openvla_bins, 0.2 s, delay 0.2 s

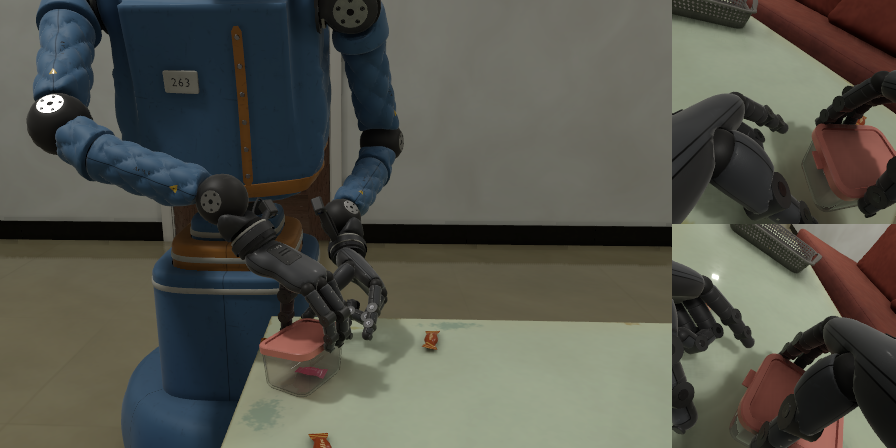R -31 146 852, 16 94 29, 84 3 -54, 79, tips 17 -3 125, 28 93 127, 6 93 125, -17 93 121. L 6 151 914, -45 76 -47, -86 -22 47, 63, tips 17 8 124, 28 -100 125, 6 -44 75, -13 -40 66. Camera 436, -1 -96 -27

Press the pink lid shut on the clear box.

128 130 129 132 126 134 171 128 128 128 128 128 128 128 128 128 128 127 128 128 128 128 128 128 128 166 128 128 128 128 128 128 128 128 128 128 128 128
